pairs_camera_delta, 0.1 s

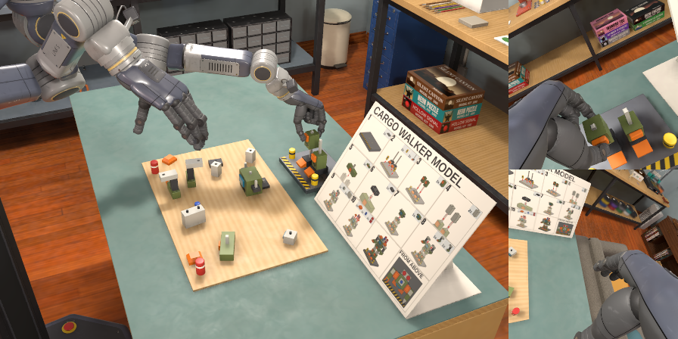R -146 -65 951, 0 81 58, 97 14 -20, 96, tips 15 -12 123, 21 106 124, 4 106 125, -13 107 122, -28 104 102. L 156 -95 1505, 10 92 38, -92 23 -32, 20, tips 15 -23 124, 15 -69 125, 6 -45 62, -10 -42 56, -22 -42 51. Base. Camera 914, -1 -81 -59

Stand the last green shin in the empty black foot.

R: position x=+0 y=+0 z=+0 | L: position x=+0 y=+20 z=+15 rotation rx=+0.1 ry=+0.0 rz=-0.1 grip=-15 thumb thumb_x=+1 thumb_y=-14 thumb_z=-3 index index_x=+2 index_y=+13 index_z=-3 middle middle_x=+0 middle_y=+0 middle_z=+0 ring ring_x=+0 ring_y=+1 ring_z=+1 little little_x=+0 little_y=+0 little_z=+0 | base forward=+0 left=+0 turn_left=+0.0
